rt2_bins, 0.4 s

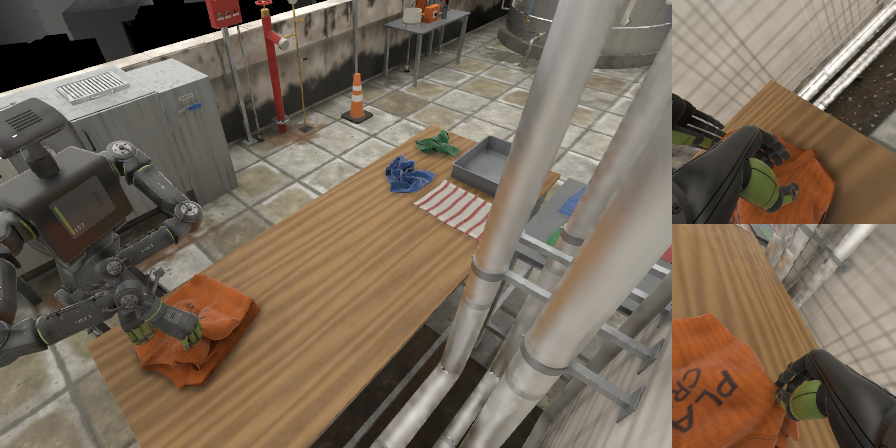R 563 -141 154, -5 -3 -100, 95 30 -5, 0, tips 18 48 121, 23 60 126, 4 53 124, -13 51 122, -28 52 109. L 387 -190 117, 0 -1 -100, -85 52 0, 34, tips 15 -22 125, 21 -71 126, 4 -71 125, -13 -72 122, -28 -74 109. Base. Camera 1216 -457 1113, -33 65 -68, 91 42 -4

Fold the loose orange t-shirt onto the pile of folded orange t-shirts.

0 131 140 146 128 128 128 255 128 128 128 128 128 128 128 128 128 128 128 128 128 128 128 124 133 141 128 128 128 129 128 132 128 128 124 128 128 124 128 128 125 128 128 124 128 128 128 128
